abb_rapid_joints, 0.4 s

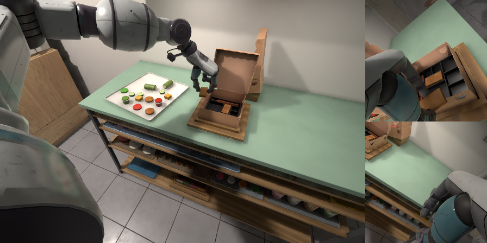R joints 149 81 -97 141 -96 70 -138, 522 -250 292, 1 0 -100, 93 38 1, 22, tips 21 36 153, 30 80 154, 6 79 154. L joints -31 108 53 99 118 -45 -48, 731 420 140, 11 6 -99, -52 85 -1, 15, tips 21 -32 153, 23 -80 154, 9 -55 80. Torso joints 365. Base. Head 44 44. Camera 216 57 539, 52 50 -69, 69 -72 0
T_ROB_R: MoveAbsJ [149.0,81.1,-96.8,141.5,-96.0,70.4,-138.1], vmax, fine, tool0;
T_ROB_R: g_MoveTo 22.3;
T_ROB_R: Set_thumb [21.3,36.4,153.0];
T_ROB_R: Set_index [30.2,79.5,154.4];
T_ROB_R: Set_middle [6.3,78.8,154.3];
T_ROB_L: MoveAbsJ [-31.0,108.2,53.4,98.7,118.3,-45.0,-48.2], vmax, fine, tool0;
T_ROB_L: g_MoveTo 14.9;
T_ROB_L: Set_thumb [21.0,-32.3,153.4];
T_ROB_L: Set_index [23.2,-79.9,154.3];
T_ROB_L: Set_middle [9.1,-55.3,79.8];
Set_torso [365.4];
Set_base [0.0,0.0,0.0];
Set_head [43.9,43.9];

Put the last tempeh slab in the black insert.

T_ROB_R: MoveAbsJ [149.0,81.1,-96.8,141.5,-96.0,70.3,-138.2], vmax, fine, tool0;
T_ROB_R: Set_thumb [21.4,36.5,153.0];
T_ROB_R: Set_middle [6.3,78.9,154.2];
T_ROB_L: MoveAbsJ [-36.5,118.5,56.7,93.6,126.2,-44.4,-56.6], vmax, fine, tool0;
T_ROB_L: g_MoveTo 0.0;
T_ROB_L: Set_thumb [21.9,-38.8,152.3];
T_ROB_L: Set_index [23.9,-74.6,153.1];
T_ROB_L: Set_middle [9.1,-55.4,79.8];
